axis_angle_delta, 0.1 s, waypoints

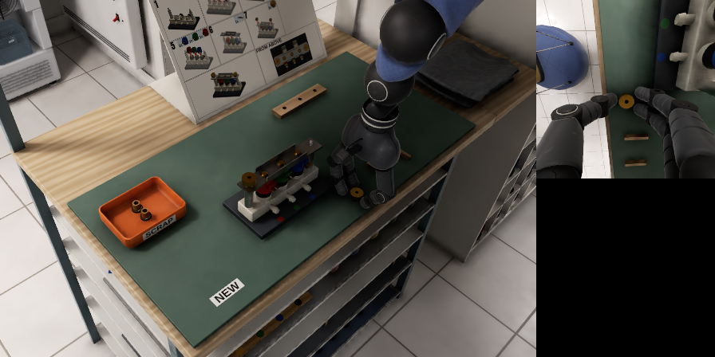R 612 -117 33, 4 -1 -100, 98 -17 4, 28, tips 0 -26 177, 15 25 178, -15 25 178. Base. Camera 297 534 785, 44 -54 -72, -75 -66 4

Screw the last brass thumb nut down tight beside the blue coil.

position: 0.1 0.0 0.0; gripper: 1.8; thumb: 0.0 0.5 0.0; index: 0.0 -0.6 0.0; middle: 0.0 -0.4 0.0
base: 0.0 0.0 0.0
